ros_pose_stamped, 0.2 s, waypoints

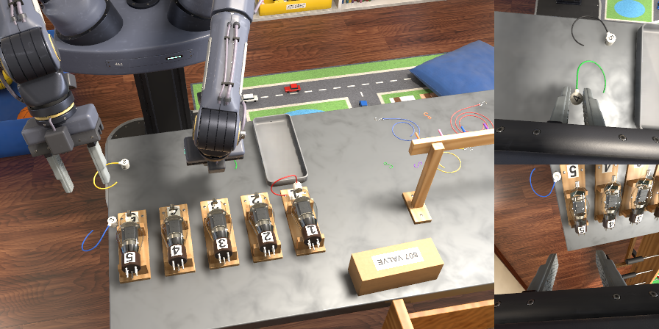R 689 -123 1024, 34 16 -93, 1 98 18, 53. L 543 98 863, -48 -2 -88, 0 100 -3, 17. Camera 1323 52 1768, -64 10 -77, 17 99 -1
right_pose: {position: {x: 0.6889, y: -0.1233, z: 1.0244}, orientation: {x: 0.020, y: 0.981, z: 0.086, w: 0.173}}
right_gripper: {position: 0.0531}
left_pose: {position: {x: 0.5433, y: 0.0984, z: 0.8631}, orientation: {x: -0.001, y: -0.969, z: 0.013, w: 0.246}}
left_gripper: {position: 0.0170}

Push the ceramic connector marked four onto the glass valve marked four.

right_pose: {position: {x: 0.6890, y: -0.1232, z: 1.0242}, orientation: {x: 0.020, y: 0.981, z: 0.086, w: 0.173}}
left_pose: {position: {x: 0.5494, y: 0.0899, z: 0.8650}, orientation: {x: 0.012, y: -0.985, z: 0.043, w: 0.165}}
left_gripper: {position: 0.0000}
